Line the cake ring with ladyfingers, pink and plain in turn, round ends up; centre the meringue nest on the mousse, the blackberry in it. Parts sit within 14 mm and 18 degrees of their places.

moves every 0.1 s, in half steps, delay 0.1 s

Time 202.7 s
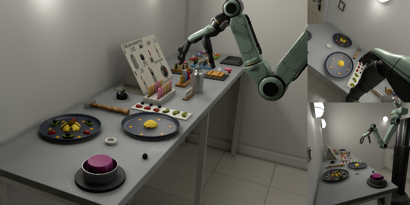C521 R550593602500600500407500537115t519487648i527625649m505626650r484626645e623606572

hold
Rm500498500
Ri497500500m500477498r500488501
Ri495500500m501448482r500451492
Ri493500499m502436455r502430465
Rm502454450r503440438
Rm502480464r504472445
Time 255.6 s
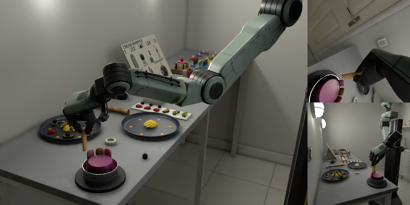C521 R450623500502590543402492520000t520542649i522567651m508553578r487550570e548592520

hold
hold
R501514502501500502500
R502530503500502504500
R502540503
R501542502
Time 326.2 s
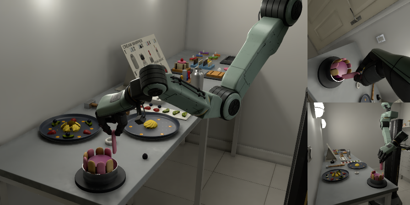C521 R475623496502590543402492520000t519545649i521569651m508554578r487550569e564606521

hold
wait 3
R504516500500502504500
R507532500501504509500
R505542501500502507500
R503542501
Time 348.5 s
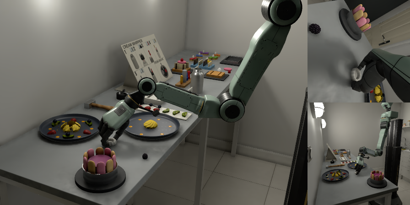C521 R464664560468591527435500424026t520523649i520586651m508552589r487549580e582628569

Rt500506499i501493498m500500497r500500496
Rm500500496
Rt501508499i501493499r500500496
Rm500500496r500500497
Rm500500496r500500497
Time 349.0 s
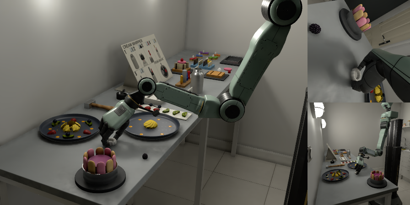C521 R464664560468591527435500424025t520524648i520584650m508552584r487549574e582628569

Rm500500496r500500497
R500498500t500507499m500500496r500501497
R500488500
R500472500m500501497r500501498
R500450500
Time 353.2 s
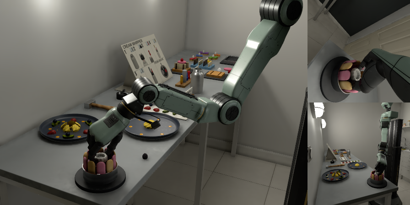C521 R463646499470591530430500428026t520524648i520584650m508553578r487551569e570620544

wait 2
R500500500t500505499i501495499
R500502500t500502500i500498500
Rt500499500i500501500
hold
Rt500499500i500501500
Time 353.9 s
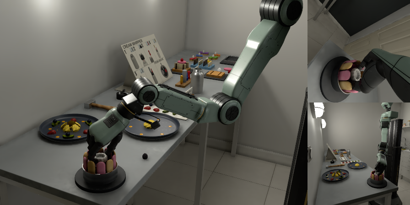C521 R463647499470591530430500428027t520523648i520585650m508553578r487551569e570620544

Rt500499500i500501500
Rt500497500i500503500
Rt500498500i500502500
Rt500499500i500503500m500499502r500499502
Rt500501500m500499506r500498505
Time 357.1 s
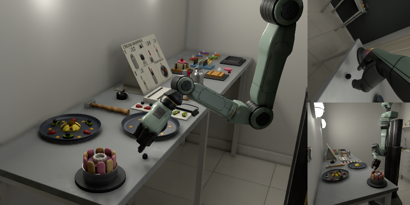C521 R499656532462591518453498412021t519528648i520585650m508552590r487548580e610634566

R503542505
R501534502
R500524500
R500514500
hold
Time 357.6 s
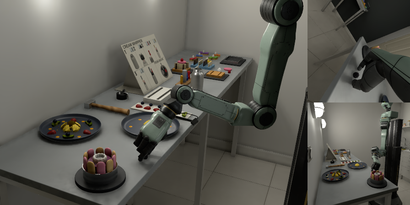C521 R500664533462591518453498412021t519528648i520585650m508552590r487548580e613634567

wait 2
R500502500t501502500i500497500
R500500500t501504500i500495500
Ri500495500
Rt501504500i500495500
Rt501503500i501495500
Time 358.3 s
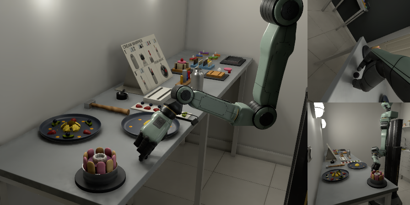C521 R500664533462591518453498412016t519531648i520580650m508552590r487548580e613634567

Rt501503500i501495500
Rt501504500i501495500
Ri500495500
Rt500504500i500494500
Rt500503500i501494500
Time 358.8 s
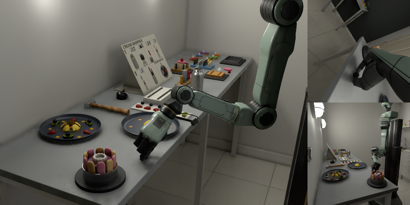C521 R500664533462591518453498412008t520535648i521574651m508552590r487548580e613634567

Rt500501500
Rt500502499i501495498m500500499r500500499
Rt501504499i501494498m500500496r500500497
Rt501507499i501494498r500500496
Rm500500496r500500496
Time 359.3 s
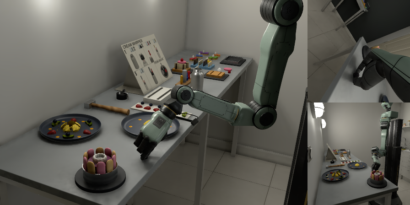C521 R500664533462591518453498412006t520536648i522570650m508552587r487548577e613634567

Rm500500496r500500496
Rt501505499m500500496
Rm500500496r500501497
R500500500
R500490500
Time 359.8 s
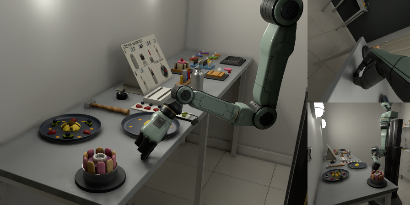C521 R500664533462591518453498412005t520537649i522570650m508553581r487549572e613634567

R500474500i500495499r500501499
R500450500t501504499i500496499r500501500
R500430500m500500501
R498422501r500500501
R496422498
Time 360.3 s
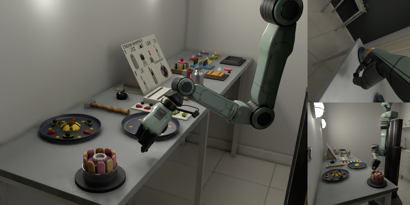C521 R500651533461591518453498412005t520537649i521570650m508552581r487550572e608634566

R483426484500504500500
R467434469500506500500
R449456451500510500500
R437478438500514500500
R431494432500516500500
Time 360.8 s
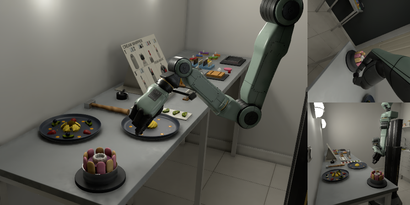C521 R491635525463591520448498415005t520537649i521570650m508552582r487550572e590631560

R430502430500516500500r500500501
R429504429500514500500
R430506430499514503500
R434508435499514503500t501505499
R441510442499512503500t501506499i501495499m500500499r500500499
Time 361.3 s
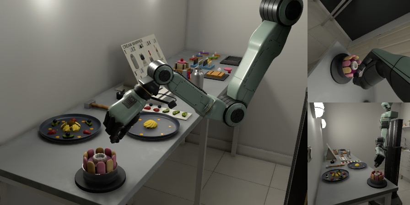C521 R472636506467591526436499423005t520537649i521570650m508552582r487550573e574623547

R456508459499508503500
R474504476498504501500r500500498
R488502488498502501500
Rt501504499i500496499
Rr500500501
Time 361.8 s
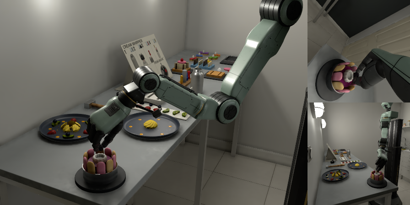C521 R463637498469591528431498427005t520537649i522570651m508552581r487550571e568619543

Rm500500501
hold
hold
hold
R497504502
R494508501
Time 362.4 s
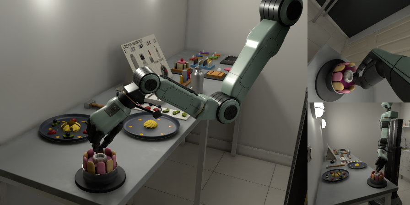C521 R463637498468591528431498427005t520537649i521571651m508552582r487550572e569619543

R496510500
R499514498
R500516500
R501516502
R500512500
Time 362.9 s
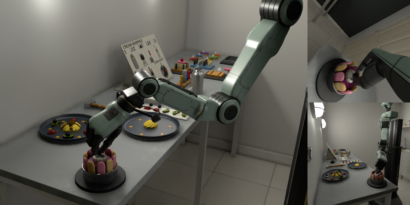C521 R462642498468591528431498427005t520537649i521571651m508552582r487550572e569620544

R500508500
R500504500
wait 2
R500502500t501503499i501497499
R500504500t500501500i500499500
Rt500499500i500501500
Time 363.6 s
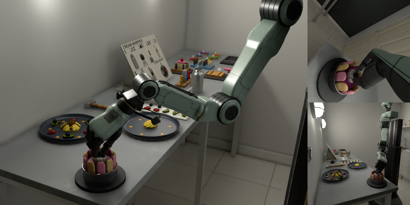C521 R462643498468591528431498427005t520537649i521570651m508552582r487550572e570620544

hold
Rt500499500i500502500
hold
Rt500497500i499504500
Rt501493500i499510500m500500502r500499502
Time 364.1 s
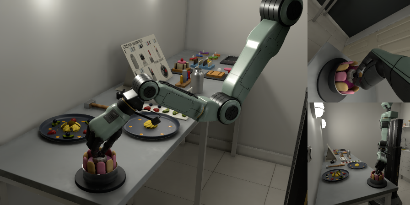C521 R462643498468591528431498427008t519535649i521572651m508553582r487550572e570620544

Rt500491499i498513499m500499504r500499505
Rt500494500i499512499m500500506r500499505
Rt499500500i500503500m500499504r500500504
R500496500t500499500i500501500m500500503r500500503
R500486500t500496500i499503500m500501502
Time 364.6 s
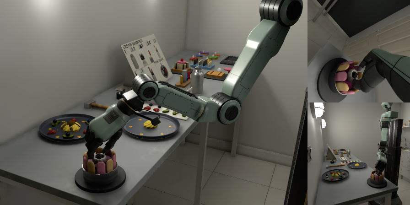C521 R462643498468591528431498427021t519528649i520584650m508551588r487549578e570620544

R500470500t500492500i499507500
R501450502t500492500i499507500
R504434502t500496500i500505500
R512428504
R524430509
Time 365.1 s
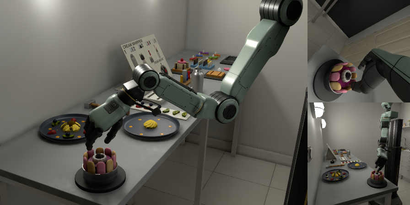C521 R464629498468591527431498427034t519520649i519593650m508553590r487549580e566617542

R539436514
R547446516
R540462516
R526476512
R513490506
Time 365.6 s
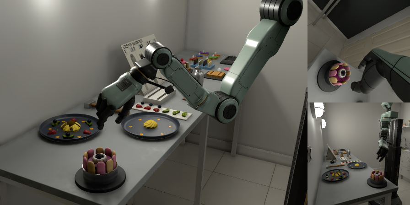C521 R473616502467591527432497427034t519520649i520593650m508553590r487549580e568618542

hold
hold
hold
hold
hold
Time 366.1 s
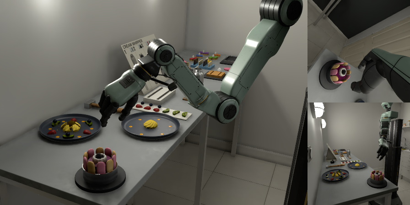C521 R474616502468591528431498427034t519520649i520593650m508553590r487549580e568618542

hold
hold
hold
hold
hold
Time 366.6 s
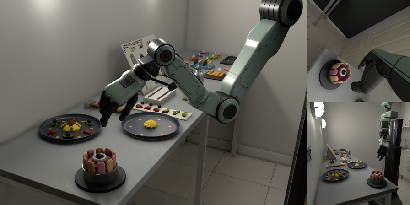C521 R474616502468591528431498427034t519520649i520593650m508553590r487549580e568618542

done
